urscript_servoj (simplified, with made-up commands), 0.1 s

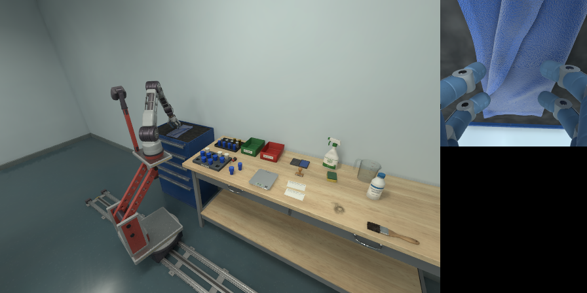R joints -42 37 106 -22 19 -48, 658 403 153, 33 14 -94, -35 93 1, 54, tips 18 -35 146, 18 35 146, -18 35 147, -18 -35 147. Torso joints 572. Base. Camera -400 -1455 984, 60 64 -48, 71 -70 -5
servoj([-0.7397, 0.6540, 1.8451, -0.3871, 0.3238, -0.8436])
rq_move(147)
set_thumb([0.018, -0.035, 0.146])
set_index([0.018, 0.035, 0.146])
set_middle([-0.018, 0.035, 0.147])
set_ring([-0.018, -0.035, 0.147])
set_torso([0.572])
set_base([0.000, 0.000, 0.0000])

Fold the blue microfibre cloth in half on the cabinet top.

servoj([-0.7749, 0.6431, 1.9227, -0.4998, 0.2774, -0.6850])
rq_move(145)
set_base([0.000, 0.000, 0.0002])
